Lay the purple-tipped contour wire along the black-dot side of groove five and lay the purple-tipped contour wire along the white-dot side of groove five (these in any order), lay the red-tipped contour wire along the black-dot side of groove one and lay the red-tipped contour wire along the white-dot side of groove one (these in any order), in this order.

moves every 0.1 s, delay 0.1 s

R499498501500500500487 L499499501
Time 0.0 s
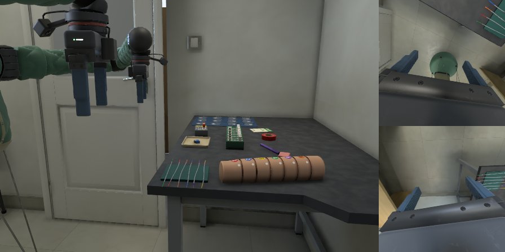C512 R458520374500600500494500600110e383483274 L457533510500600500506500400110e405494623

R501501505500503500500
R505505510500507500474
R513512519500514500500
R521520530500522500487
R526526537500527500500
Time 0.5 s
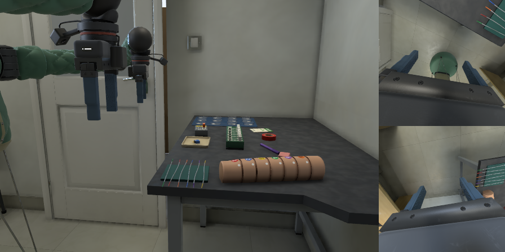C512 R462524380500600500510500599074e388483277 L457533510500600500506500400110e405494623

R527529540500530500487e547498529
R529529541500531499500
R528528540500531499487
R528529541500531499500
R529530542500532499489e545505538
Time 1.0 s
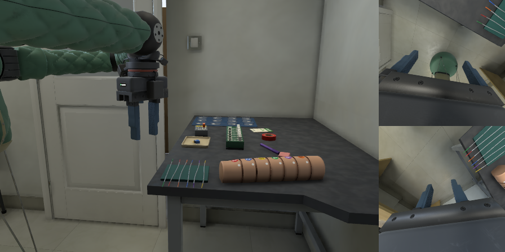C512 R478541402499600500563501578045e411483292 L457533510500600500506500400110e405494623

R530530542500532499500 L499499500
R529529541500531499500
R530530541500532499500
R529529540500531499500
R527528538501529499500e533514543
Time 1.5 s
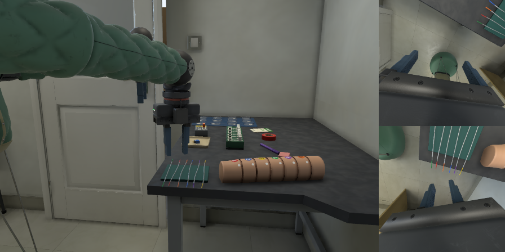C512 R495558425499600499596501528034e433487313 L457533510500600500506500400110e405494623

R525528535501527499500
R520525526500521499500
R512521516500513499500
R505514507500507499500
R501509501
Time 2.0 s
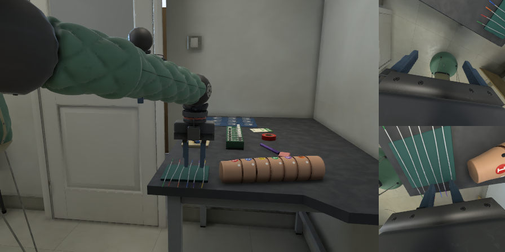C512 R505573440499600499599501490034e445493330 L457533510500600500506500400110e405494623

R500503499
hold
hold
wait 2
R498497499 L499498499
R498497498
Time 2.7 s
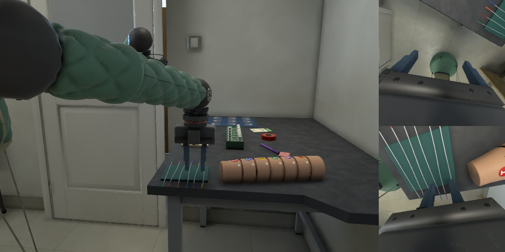C512 R505574440500600499599500489034e446495331 L457533510500600500506500400110e405494623

hold
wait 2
R499499499500500500476
R499502500
R499504500
R499504500501499500500
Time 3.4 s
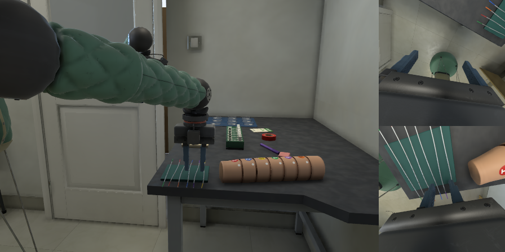C512 R505575440500600499599500489024e446495331 L457533510500600500506500400110e405494623

R500504500
R500504499
R499504500
R499504500
R499504499
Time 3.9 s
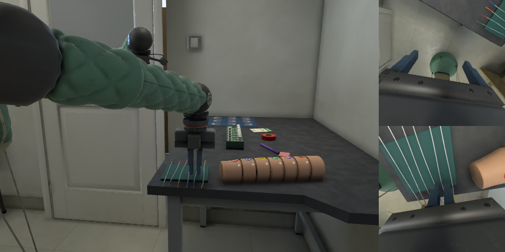C512 R505578440500600500599500490010e446496331 L457533510500600500506500400110e405494623

R499505499
R499505500
R499504500
R499503499
R499499499
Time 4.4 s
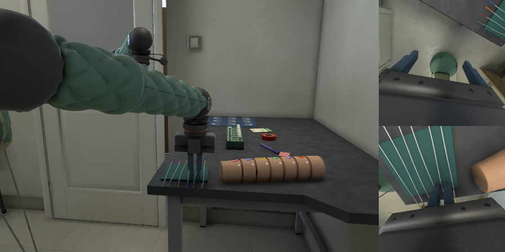C512 R505580440500600500599500490010e446498331 L457533510500600500506500400110e405494623

hold
hold
hold
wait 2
R499499499500500500490
hold
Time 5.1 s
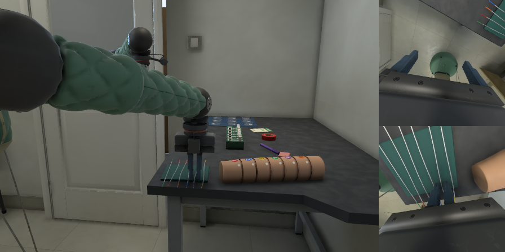C512 R505580440500600500599500490010e446498331 L457533510500600500506500400110e405494623

hold
hold
R499497500
R499493500
R499487500
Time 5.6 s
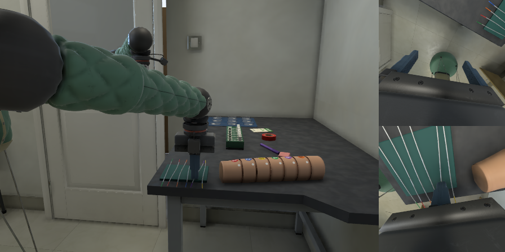C512 R505580440500600500599501490000e446498331 L457533510500600500506500400110e405494623

R499482499
R499481499
R499485499
R499491499
hold
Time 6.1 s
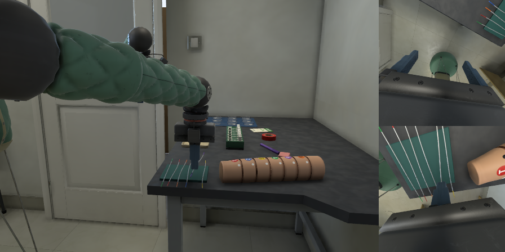C512 R505573440500600500599500490000e445495330 L457533510500600500506500400110e405494623

hold
hold
hold
R504490499500499499500
R513481498500498499500
R529473497500495500500
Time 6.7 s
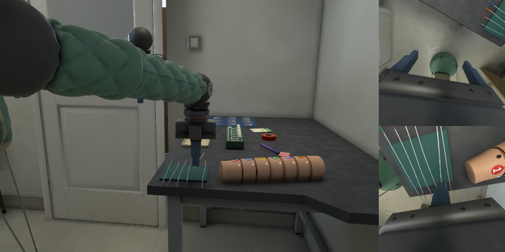C512 R507569440500600500600500491000e445494330 L457533510500600500506500400110e405494623

R544471495500493500500
R555478495500492500500e514495528
R561488493500491500500
R562495494500491500500
R563498493500491499500
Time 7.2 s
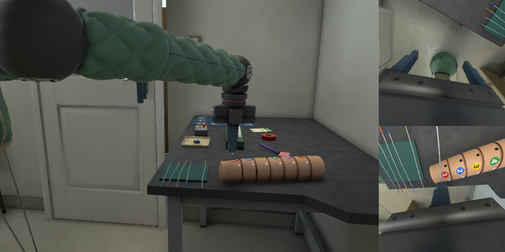C512 R535559438499600500600501505000e450490341 L457533510500600500506500400110e405494623

R563499493500490499500
R561499493500490499500
R557500494500492498500
R550501494499493498500
R537505495499494499500
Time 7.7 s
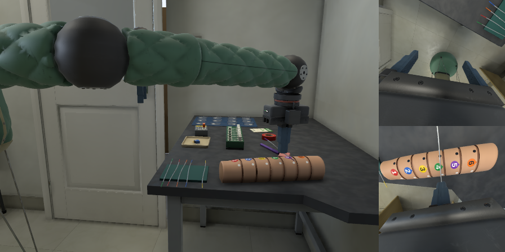C512 R569560435499600500598501521000e459494365 L457533510500600500506500400110e405494623

R523510497500496499500
R511510497500498498500
R503506498
R499503499
hold
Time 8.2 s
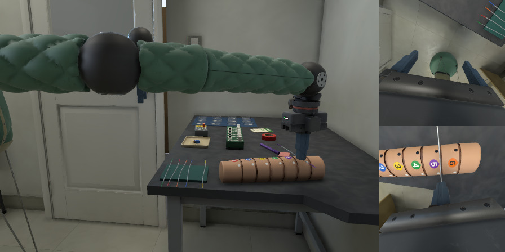C512 R578564434500600500596500527000e462498381 L457533510500600500506500400110e405494623

hold
hold
R498503502
R499506504
R499506503
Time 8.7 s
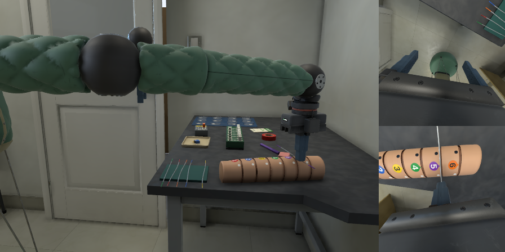C512 R578566435500600500596500527000e462499382 L457533510500600500506500400110e405494623

R498503500
hold
hold
hold
hold
R498499500500500500516
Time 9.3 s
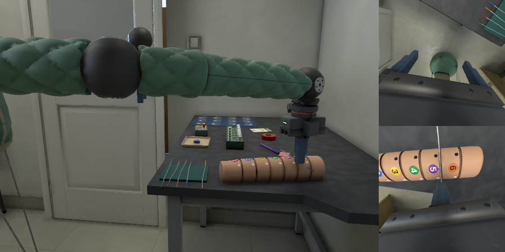C512 R579567435500600500596500527000e462500383 L457533510500600500506500400110e405494623

hold
R498498499
hold
R498497499
R498492499500501500500
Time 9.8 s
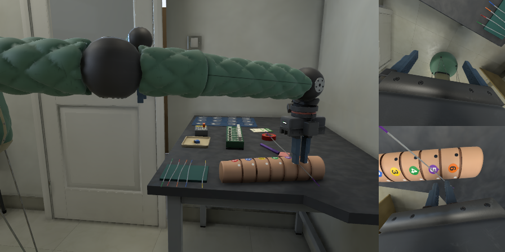C512 R579567436500600500596500527016e462500383 L457533510500600500506500400110e405494623

R498487499500503500500
R498486501500510500500
R498489503500519500500
R497493505500529500500
R497496506500535500500
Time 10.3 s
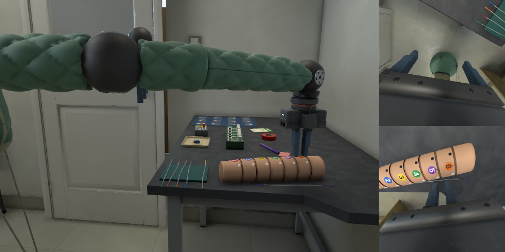C512 R579562437500600500600500505016e462498384 L457533510500600500506500400110e405494623

R497497506500538500500
R497497506500539500507
R497497507500539499500
R497497507500538499540
R497496506500538500534
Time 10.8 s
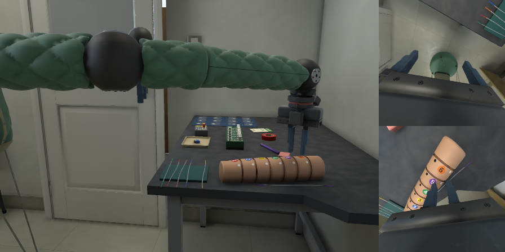C512 R578562441500600500577500437033e462497386 L457533510500600500506500400110e405494623

R497497506500539500540
R497497506500537500531
R497497505500533500500
R498497503500525500500
R498498502500516499500
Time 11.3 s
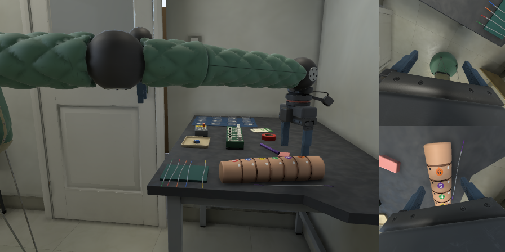C512 R577561445500600500520500402088e463496388 L457533510500600500506500400110e405494623

R497499501500507499500
hold
R498498498
hold
R498498499500499500489
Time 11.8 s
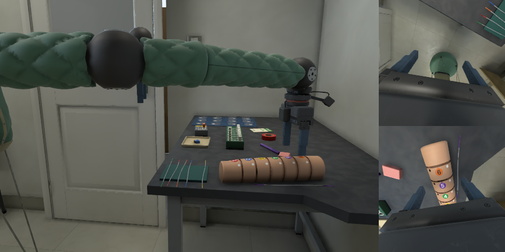C512 R577561445500600500510500400088e463496388 L457533510500600500506500400110e405494623

R498498498500494500500
R499499497500488500478
R500499495500479500500
R500499494500469500489
R500499492500464500500
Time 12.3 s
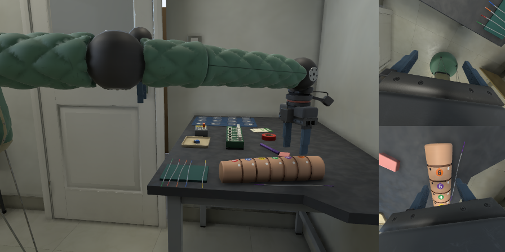C512 R578561444500600500534500406056e463497389 L457533510500600500506500400110e405494623

R500499492500462500489
R501499492501462500500
R501499492501462500496
R500499492500461500500
R500499493500461500494
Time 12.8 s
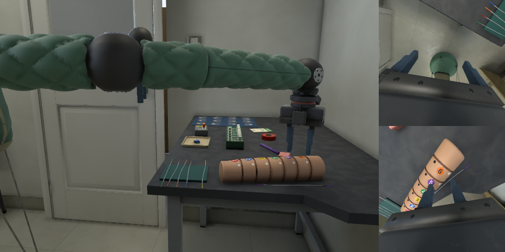C512 R580561440500600500588500453040e463498388 L457533510500600500506500400110e405494623

R500499492500461500500
R500500492500461500494
R500500491500462500500
R500501492500461500494
R500501492500461500500
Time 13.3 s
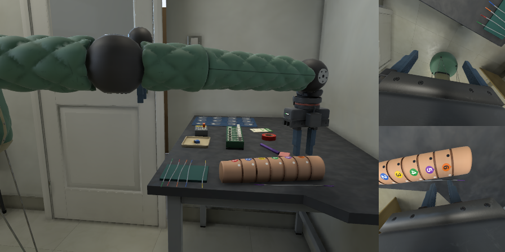C512 R581562436500600500597500525022e463498388 L457533510500600500506500400110e405494623

R500501492500461500494
R500501492500461500500
R500501492500461500500
R500501492500461500500
R500501492501462500500
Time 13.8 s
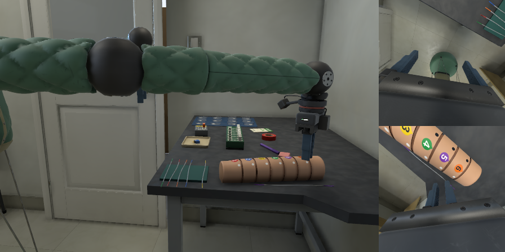C512 R583563433500600499554501584016e463500389 L457533510500600500506500400110e405494623

R499504493501466500500
R498508495500472499497
R497514497500481499497
R497520499500492500497
R497524500500497500500
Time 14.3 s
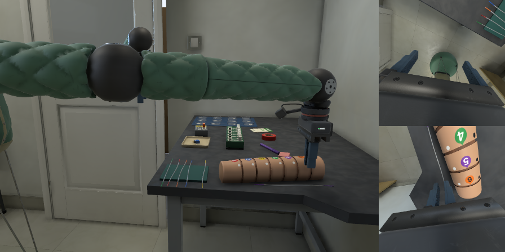C512 R584569430500600500506500600013e463502388 L457533510500600500506500400110e405494623

R496523501
R496516499
R495509499
R496503499
hold
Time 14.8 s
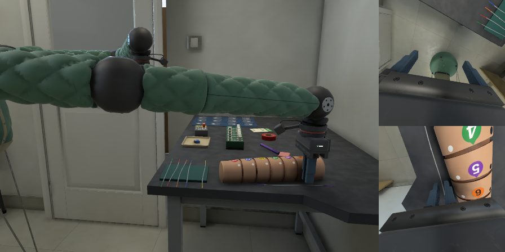C512 R583579431500600500504500600013e462508391 L457533510500600500506500400110e405494623

R496498499
hold
hold
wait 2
R496499499500500500500
R497501499
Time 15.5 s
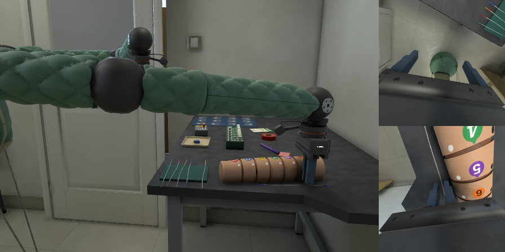C512 R584580431500600500504500600013e462509392 L457533510500600500506500400110e405494623

R497502498
R496503499500499500500
R495503498
R494503499
R494503497
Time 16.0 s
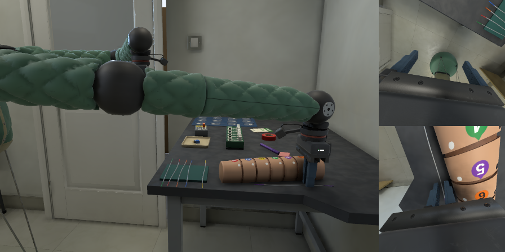C512 R584582431499600500503500600013e462510395 L457533510500600500506500400110e405494623

R494504498
R495497498
hold
R495498499
R494498499
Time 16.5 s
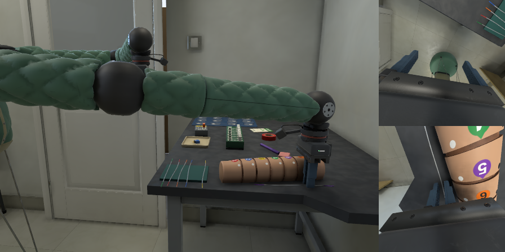C512 R584582431499600500503500600013e462510396 L457533510500600500506500400110e405494623

hold
hold
R494497499500500500494
hold
hold
R495498498
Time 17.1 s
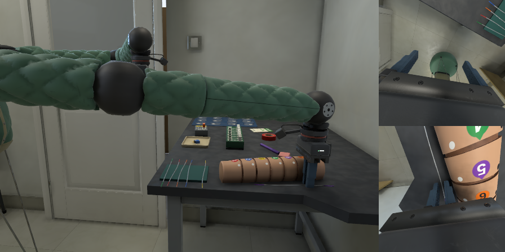C512 R584582431499600500503500600013e462510396 L457533510500600500506500400110e405494623

hold
hold
hold
hold
R494497499500500499495
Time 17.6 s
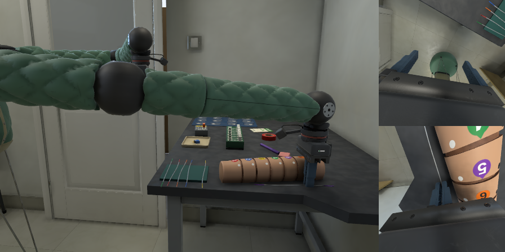C512 R584582431499600500503500600004e462510396 L457533510500600500506500400110e405494623

hold
R495496497
R495493496
R496486493
R497478489
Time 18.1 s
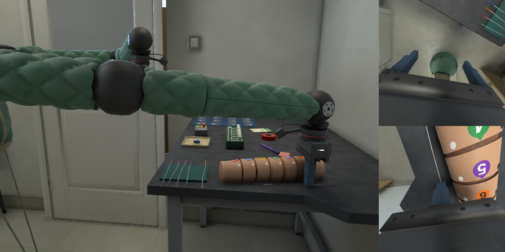C512 R584581430500600500503500600000e462510393 L457533510500600500506500400110e405494623

R497471489
R496467490
R496470494
R497477498
R497487499
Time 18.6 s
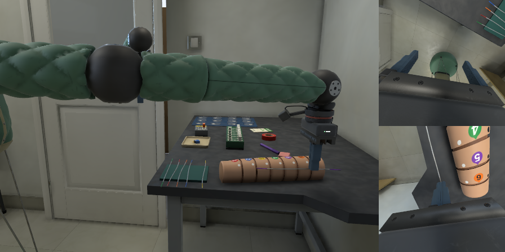C512 R584567426500600500503500600000e463502387 L457533510500600500506500400110e405494623

hold
L499499499
R496498498
hold
hold
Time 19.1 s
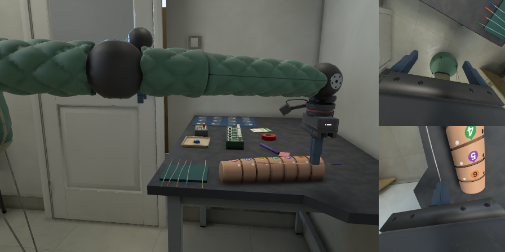C512 R585564426500600500503500600000e463501387 L457533510500600500506500400110e405494623

L499498499
hold
hold
R497498500
hold
